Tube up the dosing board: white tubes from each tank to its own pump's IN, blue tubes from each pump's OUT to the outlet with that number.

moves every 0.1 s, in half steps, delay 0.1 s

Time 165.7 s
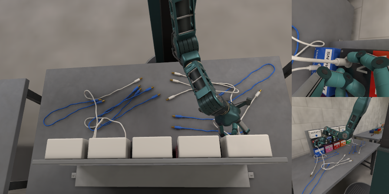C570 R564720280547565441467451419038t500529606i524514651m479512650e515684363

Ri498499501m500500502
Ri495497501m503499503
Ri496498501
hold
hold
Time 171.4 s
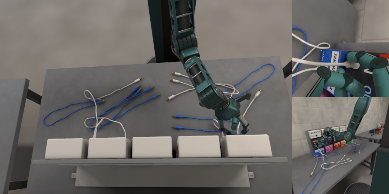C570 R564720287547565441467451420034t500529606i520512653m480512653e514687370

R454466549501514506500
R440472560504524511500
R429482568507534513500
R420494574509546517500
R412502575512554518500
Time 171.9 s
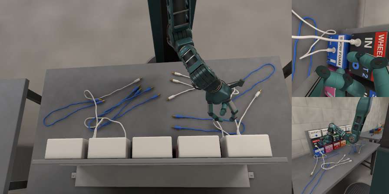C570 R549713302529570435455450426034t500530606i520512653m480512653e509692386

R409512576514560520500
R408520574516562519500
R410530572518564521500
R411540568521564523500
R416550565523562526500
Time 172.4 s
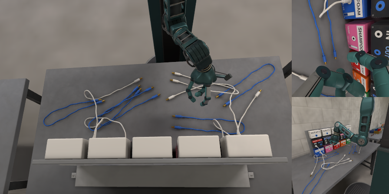C570 R524719321481580443430448450034t500529606i520512653m480512653e505693403

R422558561524558528500
R433566553522548528500
R445572543519538525500
R464570527514526518500
R479564516508516511500
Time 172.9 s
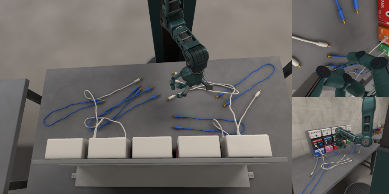C570 R505735336444579475426439472034t500529607i520512653m480512653e504693406

R491554508
R498544502
R502526500
hold
hold
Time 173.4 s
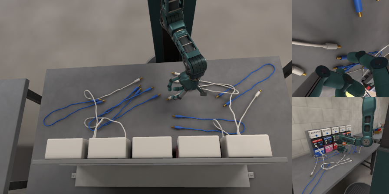C570 R503746337440577479427437474034t500529606i520512653m480512653e503692407

hold
R499522504502490498500
R499546506502484498500
R499554506502486498500
R500550502500492498500
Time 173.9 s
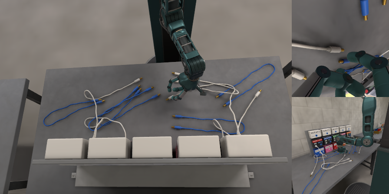C570 R503752338443578476428438468034t500529606i520512653m480512653e503692409

R500540502
R500528500
R500514500
hold
hold
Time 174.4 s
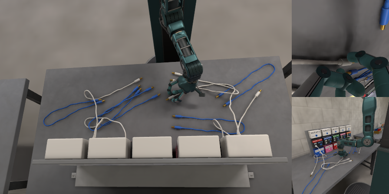C570 R503759338444579474429438467034t500529607i520512653m480512653e503692409

hold
Ri491495500m508495500
Ri482489494m518489494
Ri481489493m519489493
Ri481489490m518490491
Ri478487486m521488487
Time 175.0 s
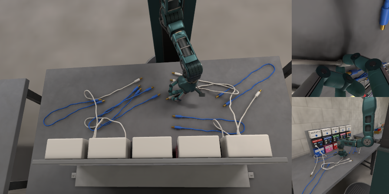C570 R503759338444579474429438467021t500529607i512507652m488507652e503692409

hold
hold
hold
hold
R500488500
R502468500
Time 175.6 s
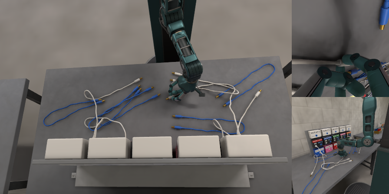C570 R503759338444579474429438467021t500529606i511506652m488507652e503692409

R502444500
R500428500
R498432500
R498448500
R500472500
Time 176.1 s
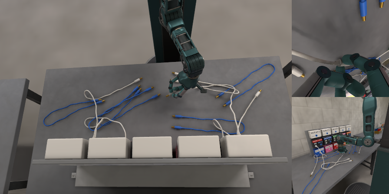C570 R503746338444579474428439467021t500529606i511506652m488507652e503692410

hold
R500498498
hold
R500500500
hold
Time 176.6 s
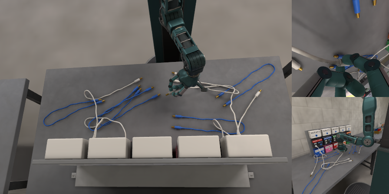C570 R503742338444579474429438467020t500529606i511506652m488507652e503692409

hold
R473502495497512507500
R443504488492524514500
R415506481489532518500
R396504479488532523500
R383498475492520524500
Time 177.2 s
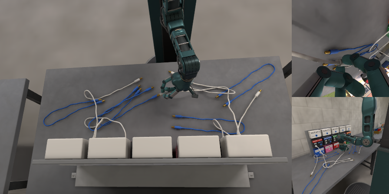C570 R487743335431570482432428485020t500529607i511506652m488507652e504692408

R384492469498502523500
R409490460505478517500
R439488455510458510500
R469488453515446503500
R485488452516442497500
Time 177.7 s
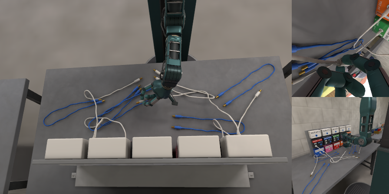C570 R467740324428563469446422468020t500529606i511506652m488507652e506693402

R499492451517438495500
R509496449517436491500
R517500448514436489500
R522502445514434487500
R525508440514432485500
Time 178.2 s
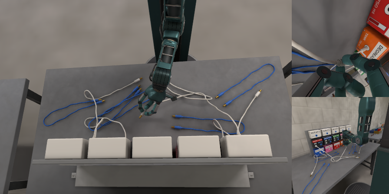C570 R469740312454572447465431436020t500529607i511506652m488507652e505693396

R529516438513432483500
R529522438511438484500
R527526440510448486500
R524524445508464490500
R521520451505478495500
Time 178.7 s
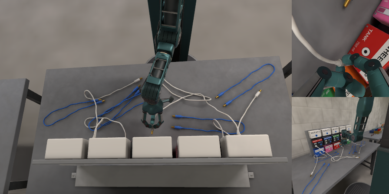C570 R477745296495581442496441419020t500529606i511506652m488507652e500690380

R519516460
R513512469
R507506482500502500500
hold
hold
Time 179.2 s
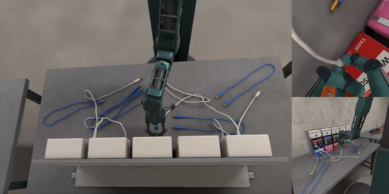C570 R481748288499582443500443418020t500529607i511506652m488507652e498687370

R498498500
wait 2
R501498496492496500500
R501496494487494498500
R501498494489496498500
R500498492
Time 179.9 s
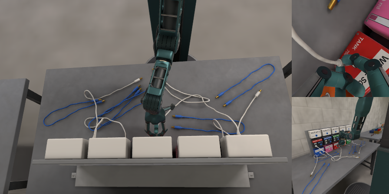C570 R481748287501579438501438421020t500529606i511506652m488507652e498688373

R500500490
R500500488
R500502490
R500500492
R500498492
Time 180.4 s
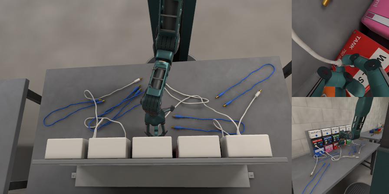C570 R481748285502578438501438422020t500529607i511506652m488507652e498687370

R500498492
hold
R499500496
hold
R500500500
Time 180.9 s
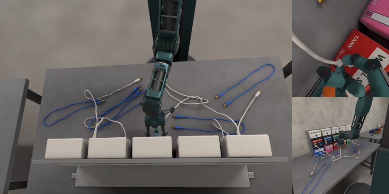C570 R481748283502578438501438422020t500529606i511506652m488507652e497687369

hold
hold
R501500496
R500500490
R499498484
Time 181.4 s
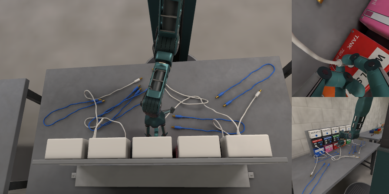C570 R481748283502578438501438422020t500529607i511506652m488507652e497686368

R499498482
R499498486
hold
hold
Ri503502498m496503499
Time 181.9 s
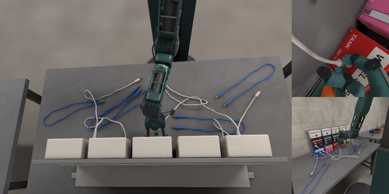C570 R481748281502579438501438421020t500529606i511506652m489507652e497685366

Ri512507498m488507498
hold
Ri514508500m489506500
Ri504502502m498501502
R500500502i499499502
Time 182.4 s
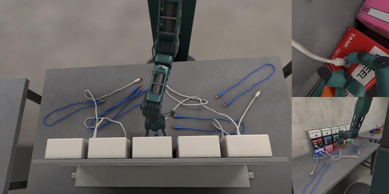C570 R481747280502578438501438422039t500529607i524514650m477513650e497685366

Ri496498502m503498502
hold
hold
hold
R500502512
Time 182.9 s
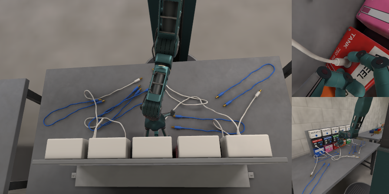C570 R481748280502578438501438422035t500529606i521512653m479512653e497685366

R501506524
R500508531
R499508527
R499504518
hold
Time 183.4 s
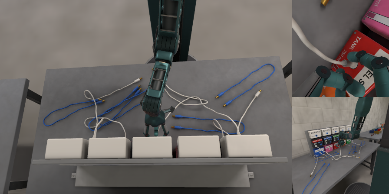C570 R481749286502578438501438422035t500529606i521512653m479512653e498688371

hold
hold
Ri484491497m516491497
Ri476486486m524486486
Ri477487485m523486485
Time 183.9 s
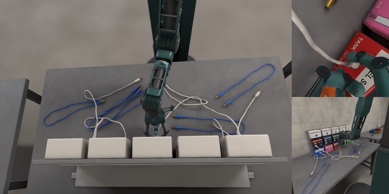C570 R481749286502578438501438422023t500529607i513508651m487507652e498688372

Ri481489485m518490485
Ri482489486m518489486
hold
hold
hold
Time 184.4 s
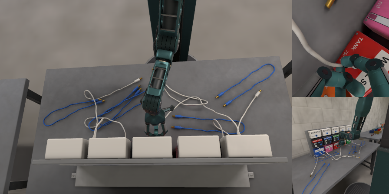C570 R481749286502578438501438422016t500529607i509505648m491505648e498688372

hold
R500500492
R501500484
R500500478
R500498478
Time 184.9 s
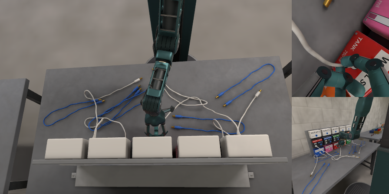C570 R481749284502578438501438422016t500529606i509505647m491505648e497687369

R499496472i479488482m521488482
R499496464
R500496457
R501494451
hold
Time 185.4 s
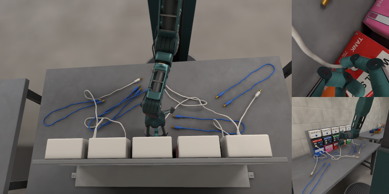C570 R481750284502580439501439420016t500529607i508505645m492505645e497685366

R501492453
hold
hold
R500492467
R500492480
R500492492
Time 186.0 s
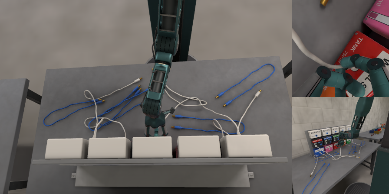C570 R481750284502579439501439421016t500529606i508505645m492505645e497686367

R502492502
R501492504
R499494506
Rm521488483
Ri479488483
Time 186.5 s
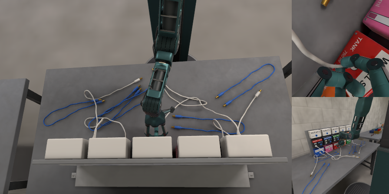C570 R481750284502578438501438422016t500529606i508505646m492505646e498687370

hold
hold
Ri512507507m488507507
hold
hold
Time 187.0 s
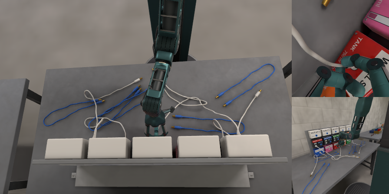C570 R481749285502578438501437422026t500529606i515509650m485509651e498687370

hold
hold
hold
hold
hold
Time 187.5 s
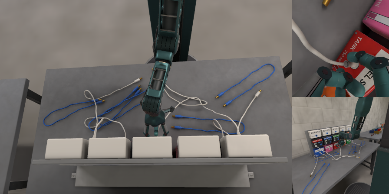C570 R481749285502578438501438422034t500529606i520512653m480512653e498687370

hold
R500488510
R500472522
R506460533500510502500
R516452540500522502500
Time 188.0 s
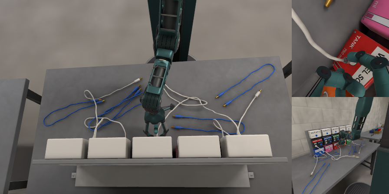C570 R481744289500578438500438422034t500529606i520512653m480512653e499689375

R526450540500538500500
R532454539498548500500
R535464532498552500500
R535474524498552498500
R534478520498552498500
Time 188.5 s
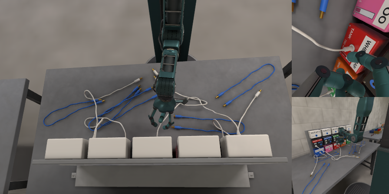C570 R488733298475577442469437429034t500530606i520512653m480512653e504691383

R536482518498552498500
R536486518497554496500
R536490516499554496500
R534494516499554496500
R535496514500556498500
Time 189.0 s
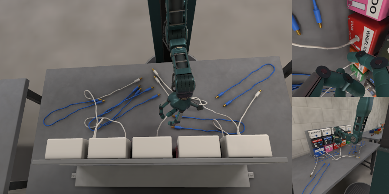C570 R496730302454577456442437449034t500529606i520512653m480512653e507691383

R535498514502558498500
R537500515502560498500
R537508515502562498500
R537516513502562498500
R532528510502560500500
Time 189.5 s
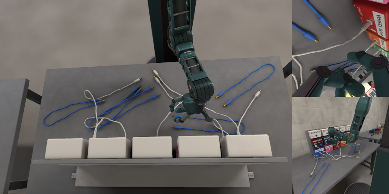C570 R505731307439578486423438485034t500529607i520512653m480512653e511689376

R530538509502554500500
R522546508502542500500
R516546507502530500500
R507544505
R500540502500502500500
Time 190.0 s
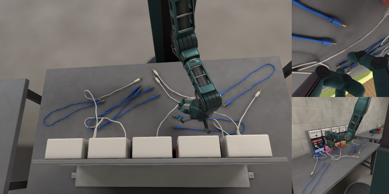C570 R511741310438578511424437514034t500529606i520512653m480512653e515687369

R498526500
hold
hold
hold
R500518502498492500500
R501534504496486499500
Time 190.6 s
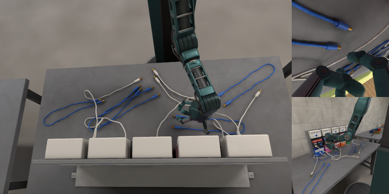C570 R511746310438578511423437514034t500529606i520512653m480512653e515687369

R501540504500490500500
R502536498502498500500
R501534494
R501532496
R500528500
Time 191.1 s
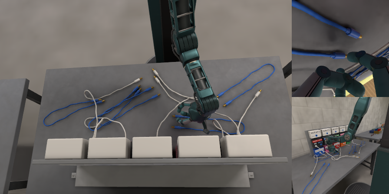C570 R511755310438578507423437510034t500529606i520512653m480512653e515686369

R500522502
R500512502
hold
hold
hold
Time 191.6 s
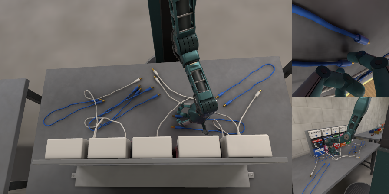C570 R511759310438578507423437510034t500529607i520512653m480512653e515686368

Ri483490495m517490496
Ri482489494m519489494
Ri483490493m518490493
Ri481489490m521488488
Ri480489489m521488487
hold
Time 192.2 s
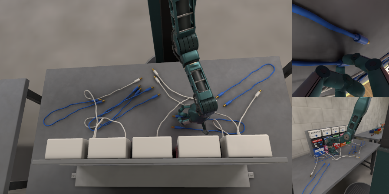C570 R511759310438578507423437510021t500529607i512507652m488507652e515686368

hold
hold
hold
R500488500
R500468500
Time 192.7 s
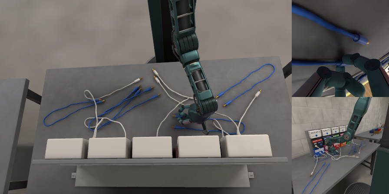C570 R511759310438578507423437510020t500529606i511506652m489507652e515686368

R500444500
R498432502
R498432500
R498446500
R500470500
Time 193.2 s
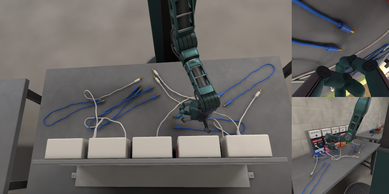C570 R511744310438578507422438510011t500529607i506503650m495503649e514687371

hold
hold
hold
Ri506503502m494503502
Ri515508503m485509503
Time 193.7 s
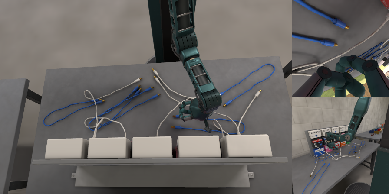C570 R511742310438578507423437510013t500529606i507504650m494503650e515687371

hold
hold
hold
hold
hold
hold
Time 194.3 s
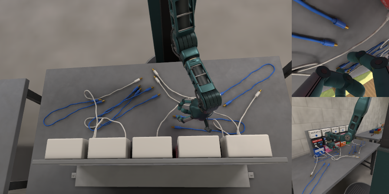C570 R511742310438578507423437510034t500529606i520512653m480512652e515687371

hold
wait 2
R500524502496498499500
R501546504493498497500
R502554502498500498500
R504548497504504499500
